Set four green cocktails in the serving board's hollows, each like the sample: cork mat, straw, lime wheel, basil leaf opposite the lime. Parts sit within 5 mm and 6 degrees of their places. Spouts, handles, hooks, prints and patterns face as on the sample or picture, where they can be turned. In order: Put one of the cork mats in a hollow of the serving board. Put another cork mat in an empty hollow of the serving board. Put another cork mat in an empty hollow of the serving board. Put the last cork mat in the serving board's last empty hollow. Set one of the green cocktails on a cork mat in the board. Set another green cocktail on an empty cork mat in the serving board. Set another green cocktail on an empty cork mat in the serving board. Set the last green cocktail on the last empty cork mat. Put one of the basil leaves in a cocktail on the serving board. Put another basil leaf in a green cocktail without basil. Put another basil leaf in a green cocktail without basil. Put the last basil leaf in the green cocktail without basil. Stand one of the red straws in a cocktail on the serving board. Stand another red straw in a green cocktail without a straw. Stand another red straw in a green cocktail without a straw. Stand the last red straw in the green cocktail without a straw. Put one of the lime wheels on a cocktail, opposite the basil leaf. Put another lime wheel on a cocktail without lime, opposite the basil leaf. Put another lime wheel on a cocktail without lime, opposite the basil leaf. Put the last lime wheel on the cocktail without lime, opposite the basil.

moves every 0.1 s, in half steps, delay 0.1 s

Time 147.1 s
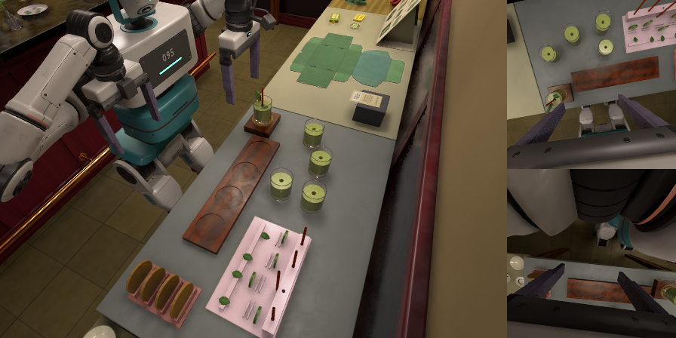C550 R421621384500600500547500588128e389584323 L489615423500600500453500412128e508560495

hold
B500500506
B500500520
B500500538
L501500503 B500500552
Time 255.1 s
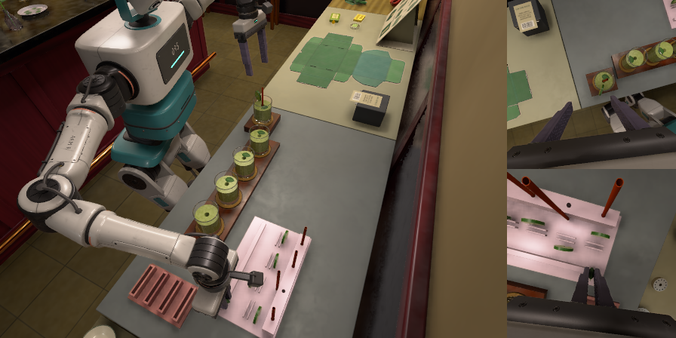C550 R476683298500600500467500406008e405602319 L500634484514598490445500416091e483578564

hold
R500500500
R499488502
R499472508
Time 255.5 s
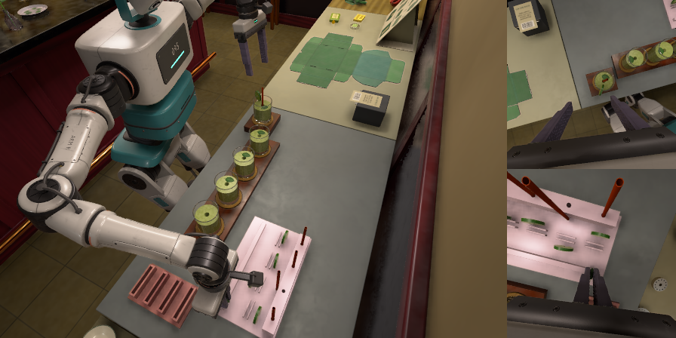C550 R476683298500600500467500405008e405602319 L500634483514598490445500416091e483578564

R496452524500502500500
R490440542500504500500
R484438561500506500500
R482442575500506500500
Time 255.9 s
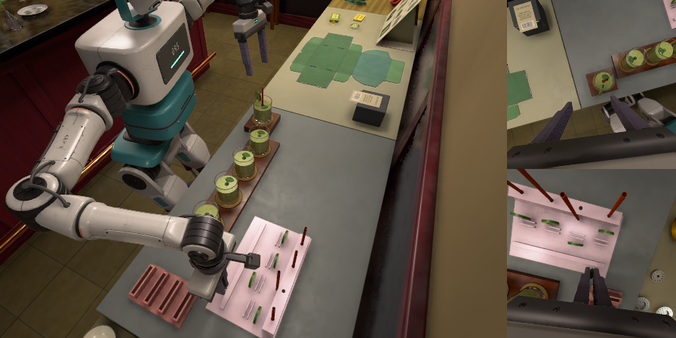C550 R475672305501600500465500406008e402601319 L500634483514598490445500416091e483578564

R479446585502506501500
R480448589501506503500
R479454591501506503500
R477460595502506501500
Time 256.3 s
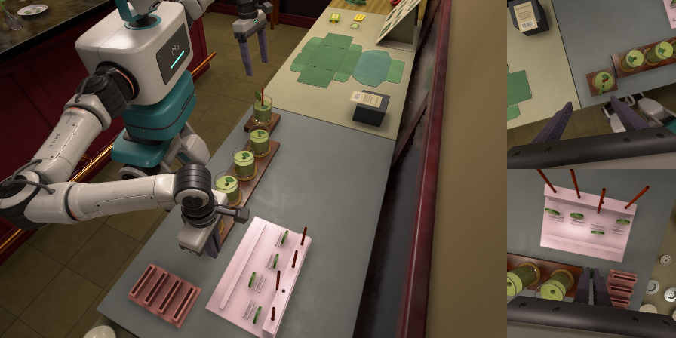C550 R470660323500600499461499408008e396600319 L500634483514598490445500416091e484578564

R476466597502508501500
R477472595502508501500
R482486584504506502500
R484502565504504502500
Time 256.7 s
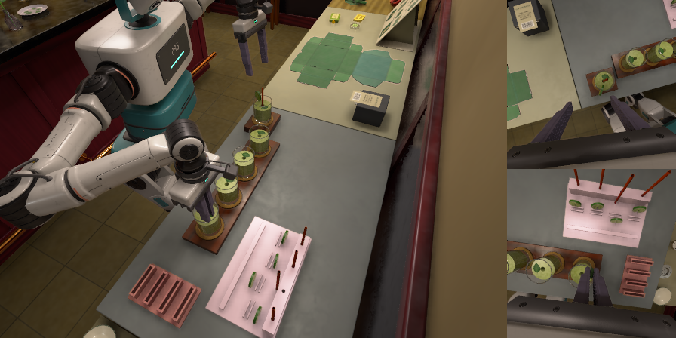C550 R465653343501600499456499410008e395599319 L500634484514598490445500416091e484578564

R488514541502504501500
R493520521
R496516509
R498510504
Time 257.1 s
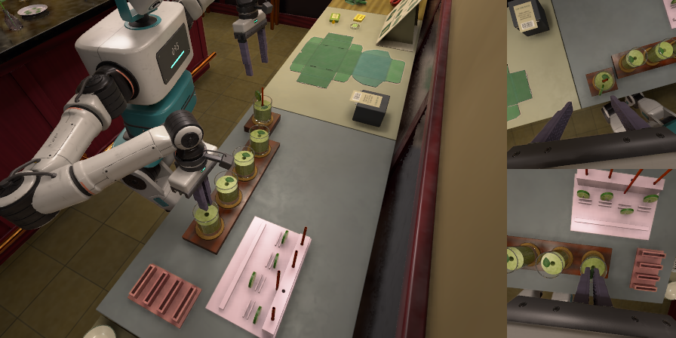C550 R463656351500600499454500411008e396599319 L500634483514598490445500416091e484578564

hold
hold
hold
R500510500
R500522500
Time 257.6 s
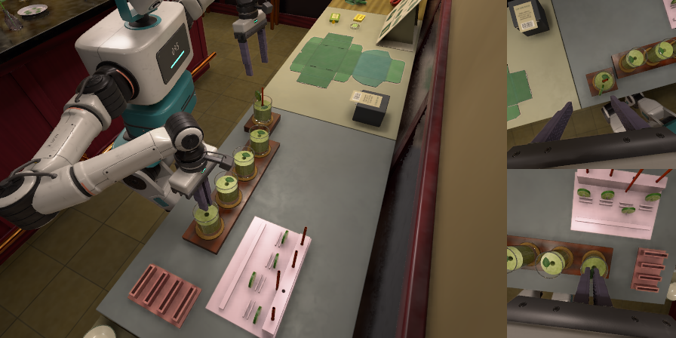C550 R463657351500600500454500411008e396599319 L500634483514598490445500416091e483578564

R500530500
R503532499
R500526500
R500514500500500500515
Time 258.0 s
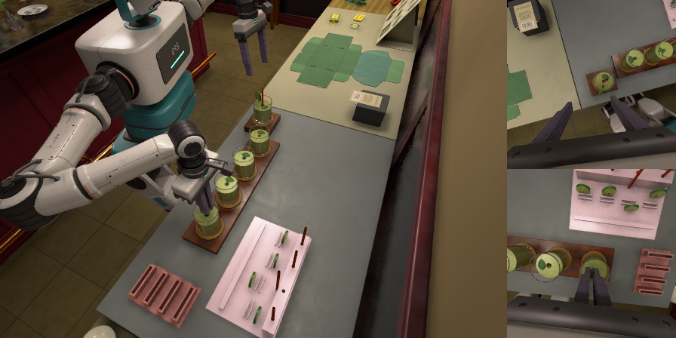C550 R463663351500600500454500411008e395600319 L500634483514598490445500416091e483578564

R500506500
hold
hold
hold
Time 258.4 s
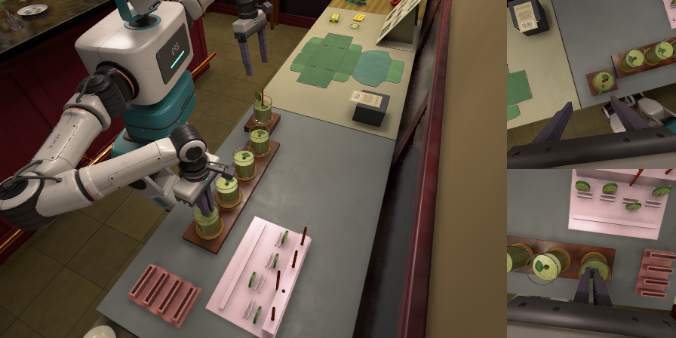C550 R463665351500600500454500411008e395600319 L500634483514598490445500416091e483578564

hold
R500498500
R500494500
R500490500
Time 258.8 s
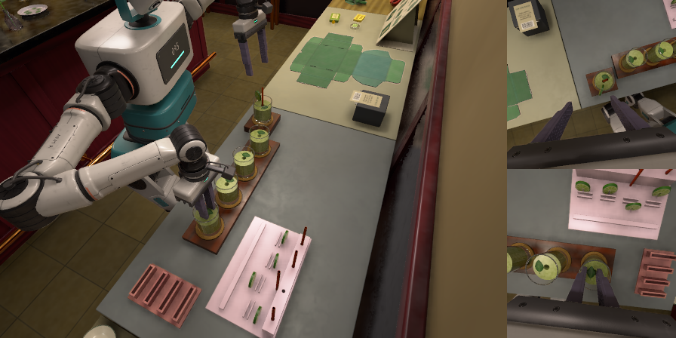C550 R463665351500600500454500411023e395600319 L500634483514598490445500416091e483578564

R500492500
hold
hold
hold
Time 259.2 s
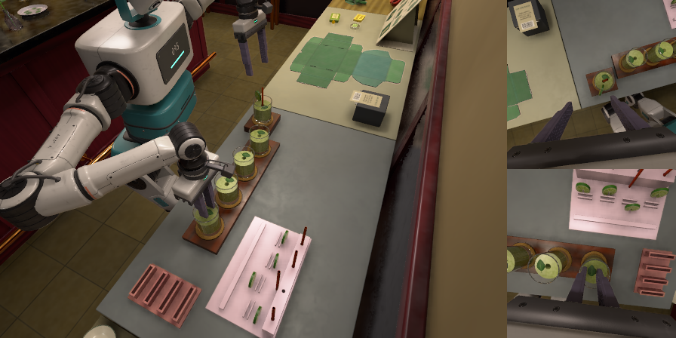C550 R463663351500600500454500411023e395600319 L500634483514598490445500416091e483578564

hold
hold
hold
R500500500500500500477
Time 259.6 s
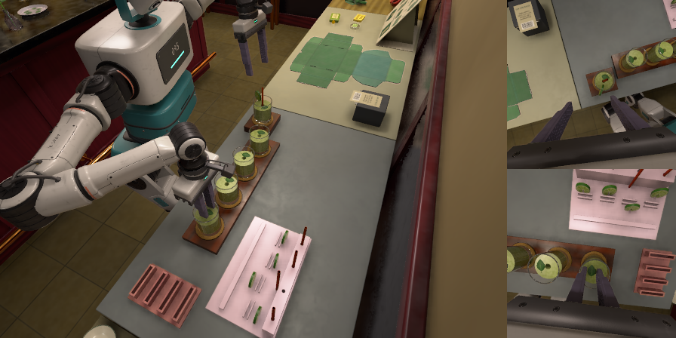C550 R463663351500600500454500411023e395600319 L500634483514598490445500416091e483578564

hold
hold
hold
hold
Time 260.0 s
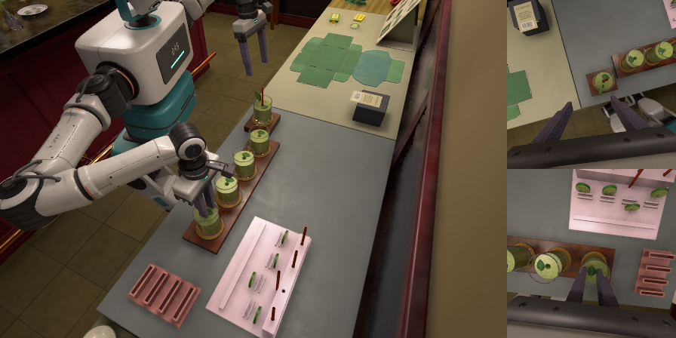C550 R463663351500600500454500411015e395600319 L500634483514598490445500416091e483578564

hold
hold
R503502499500496500500
R505504498500492500500
R503506499
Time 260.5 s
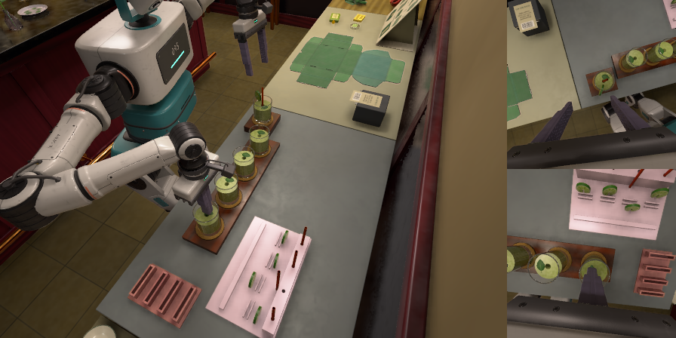C550 R463664351500600500455500411000e396600319 L500634483514598490445500416091e483578564

R500508500
R500506504
R503502508500502500500
R505500509500504500500
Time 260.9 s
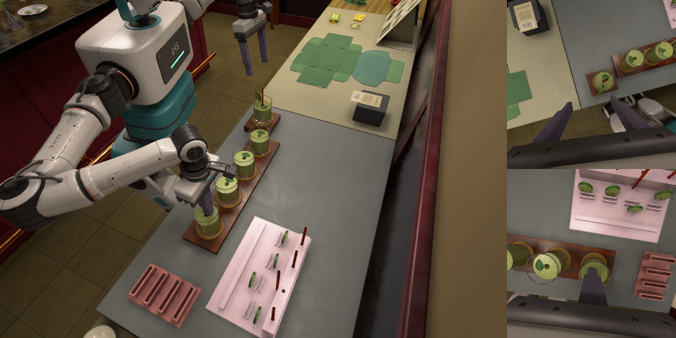C550 R464665351500600500457500410000e396600319 L500634483514598490445500416091e483578564

R505500509
R502496505
R501488503
R503472503
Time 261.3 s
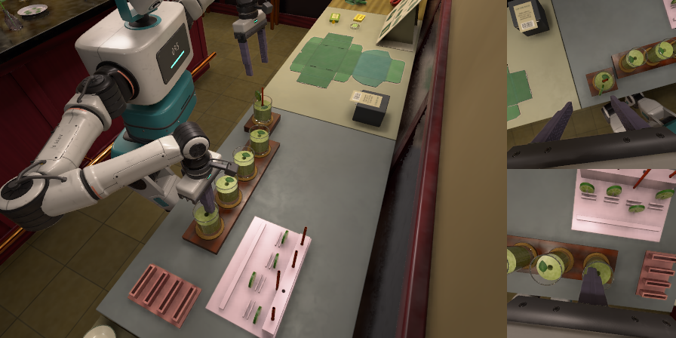C550 R465665353500600500456500410000e398600319 L500634483514598490445500416091e483578564

R509458515e517486501
R522458543e548478502
R534466570500500500528
R541480589
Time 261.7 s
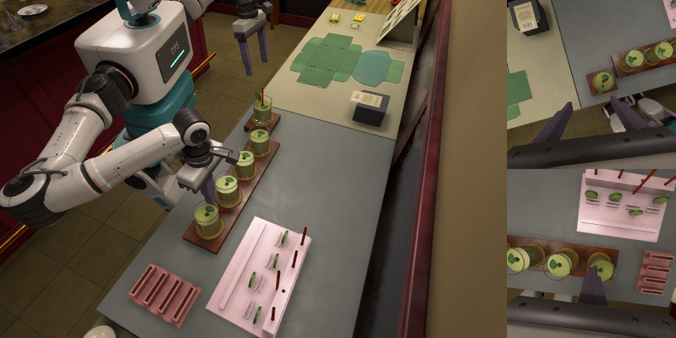C550 R467657357500600500456500410000e403597319 L500634483514598490445500416091e484577564

R542494591502498501500
R533508574
R520514548
R506514525
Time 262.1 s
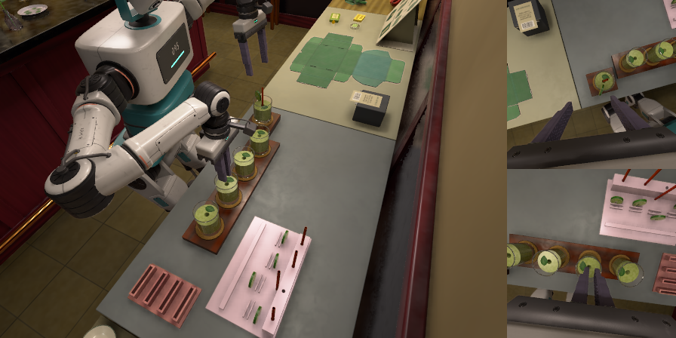C550 R475655376500600500456500410023e423594322 L500634484514598490445500416091e484578564

R500512509
hold
R499502497500500500500
hold
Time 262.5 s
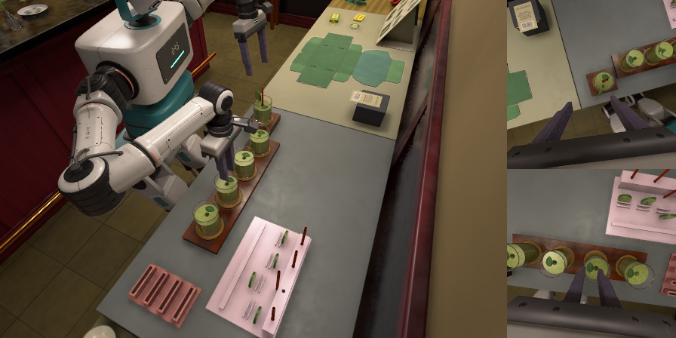C550 R476657379500600500456500410028e426595323 L500634483514598490445500416091e484578564

R500500500
R500500500500500500472
hold
R500500500
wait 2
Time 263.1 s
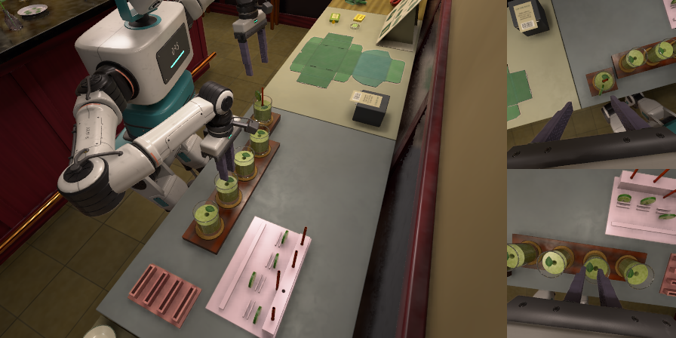C550 R476657379500600500456500410018e426595323 L500634483514598490445500416091e483578564

hold
R500502500
R502512501500496500500
R503524503500492500500
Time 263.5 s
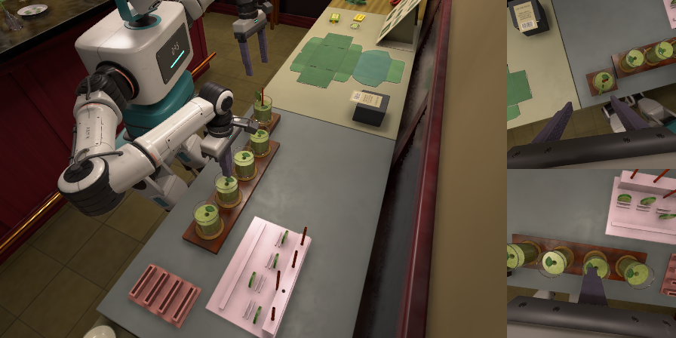C550 R476658379500600500457500410000e426595323 L500634483514598490445500416091e483578564

R505530504500490500500
R505528504500490500500
R502520501
R500512500
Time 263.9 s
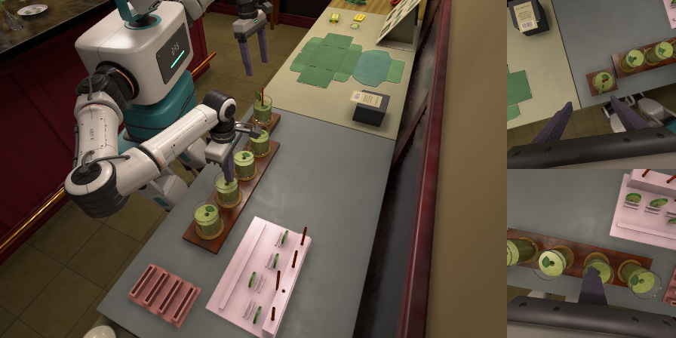C550 R477664379499600500463500407000e427597323 L500634483514598490445500416091e483578564

R497506497501504498500
R494502493500510500500
R495500491500514500500
R498500495500514500500
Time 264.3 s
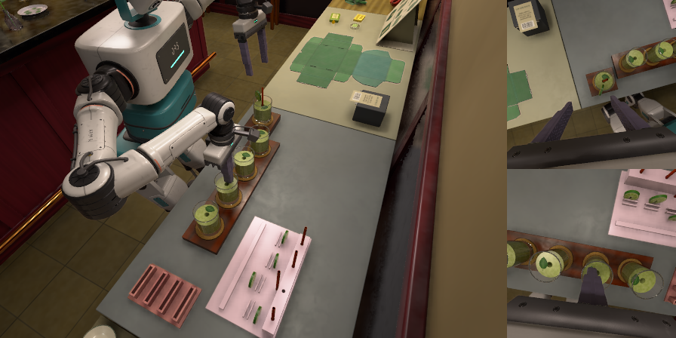C550 R476665379500600500459500409000e426598323 L500634483514598490445500416091e483578564

R503502503500514500500e504490502
R506500507500514500500
R505496504
R501490498500500500500
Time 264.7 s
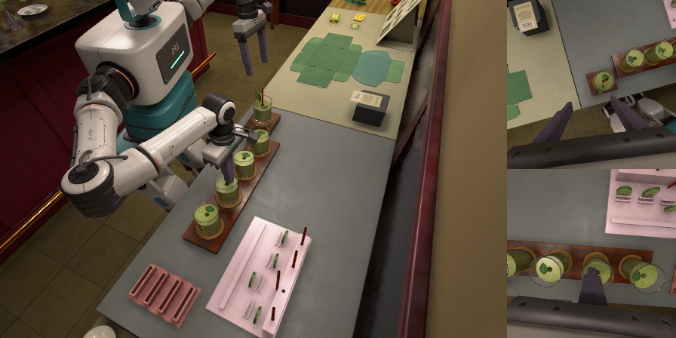C550 R477665379500600500450500413000e426597323 L500634484514598490445500416091e483578564

R488488482500492500500
R479488469500486500500
R485494476500488500500
R495498491
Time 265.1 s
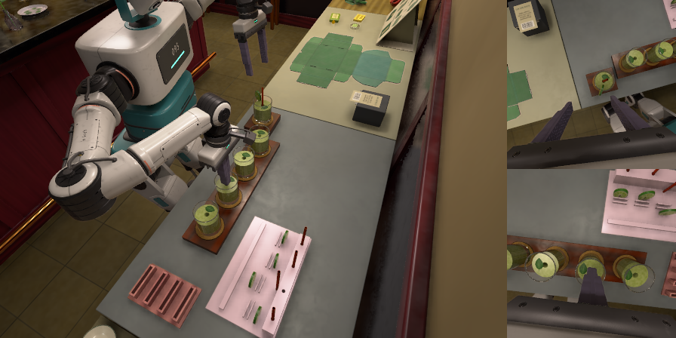C550 R474662375500600500455500411000e422596322 L500634483514598490445500416091e483578564

hold
hold
R507504510500502500500
R513506521500504500500
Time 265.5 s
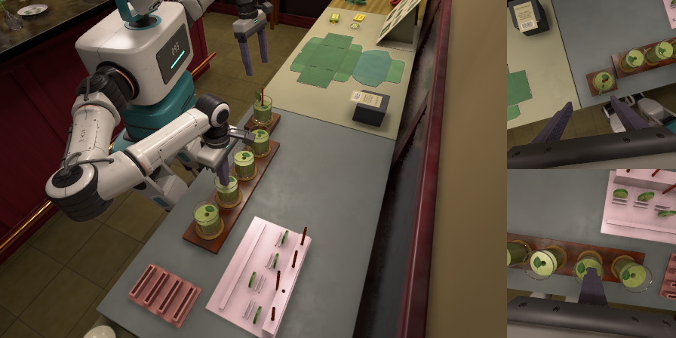C550 R474662374500600500456500410000e420596321 L500634483514598490445500416091e483578564

R515508524500506500500
R514508524498506499500
R509508515
R502508505500500500500
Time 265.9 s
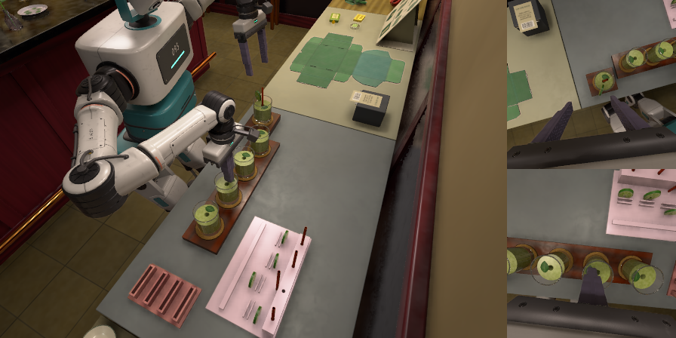C550 R477664379500600499453500412000e427597323 L500634483514598490445500416091e483578564

R498506499502496501500
R497502497500492500500
R497502497500490500500
R498500499500490500500
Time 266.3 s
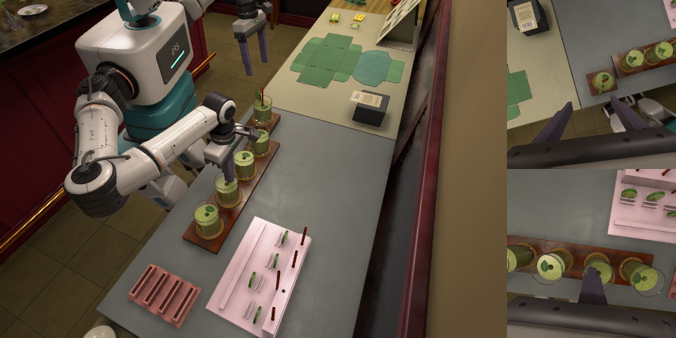C550 R477665379500600500456500410000e427597323 L500634483514598490445500416091e483578564

R498496499
R497490497
R489488480500504500500
R482488466500506500500
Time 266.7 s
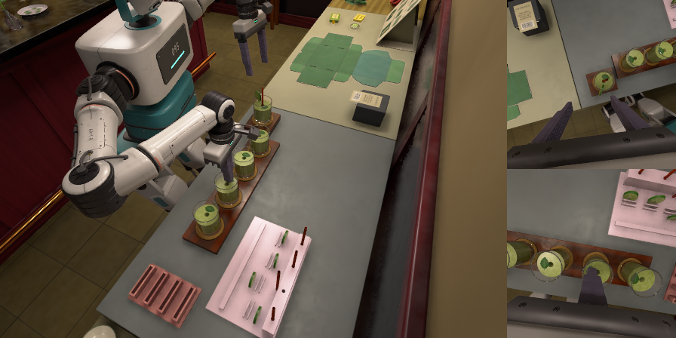C550 R476663379500600500459500409000e426597323 L500634484514598490445500416091e483578564

R487492475500506500500
R495498491500502500500
hold
hold
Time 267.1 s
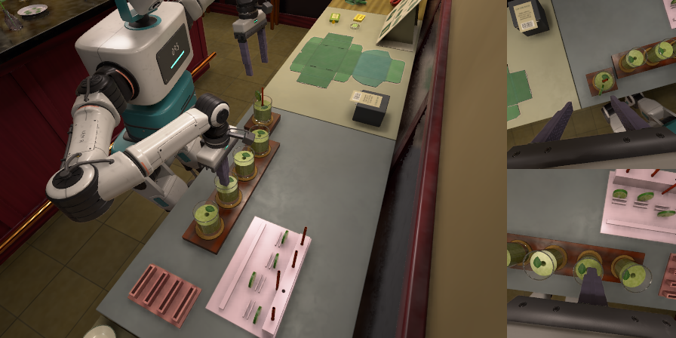C550 R474662374500600500456500410000e420597321 L500634484514598490445500416091e483578564

R503486497
R512472492500496500500
R529462480500488500500
R546458466500482500500
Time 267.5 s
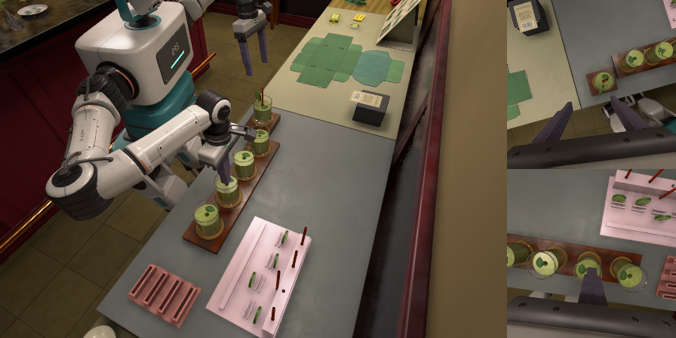C550 R476658373500600500459500409000e421596322 L500634484514598490445500416091e483578564

R564462450500474500500
R577470440500470500518
R584476435500468500500e535484514
R584478435498466499500
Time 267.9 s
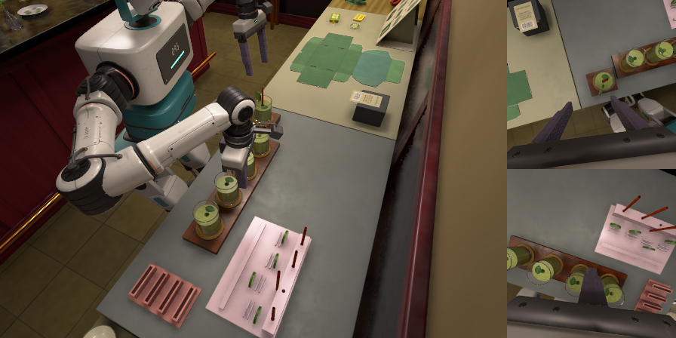C550 R488651363500600501475500403000e426594323 L500634483514598490445500416091e483578564

R587482434499466497500
R587492434499466497500
R588500432498466499500
R587504434498466499500
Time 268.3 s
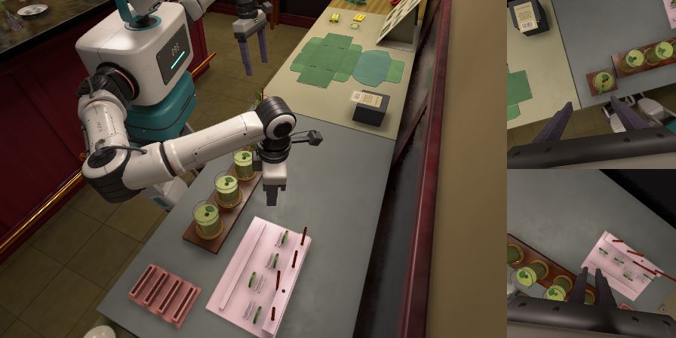C550 R509647347499600501503501400018e436592328 L500634483515598490445500416091e483578564

R581508438497468497500
R571510444497472497500
R550512457496480498500
R529514474498488499500
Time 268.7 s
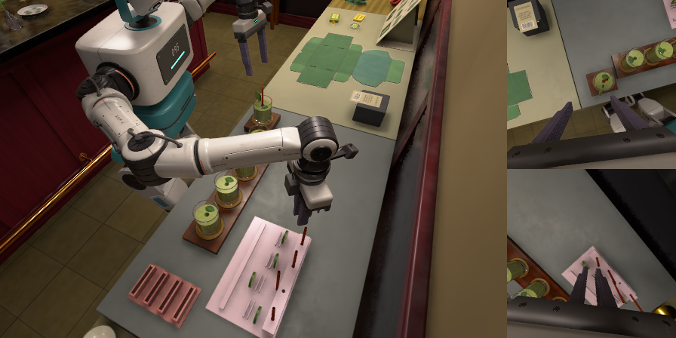C550 R525649335499600501525501403018e450592337 L500634483515598490445500416091e483578564

R513512486498494499500
R504508495
hold
R500502500
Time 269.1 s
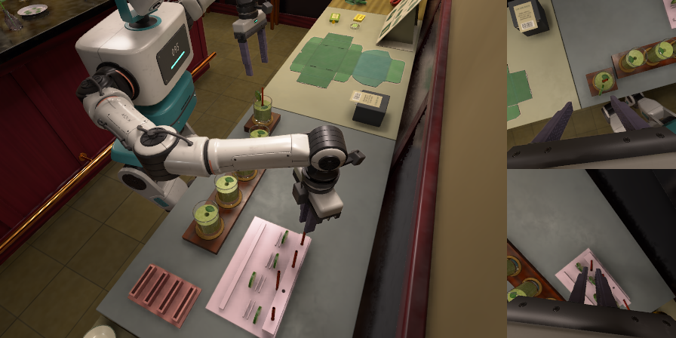C550 R528651332499600500529500404018e454592340 L500634483514598490445500416091e483578564

hold
hold
R500510500
R500524500
R500538500
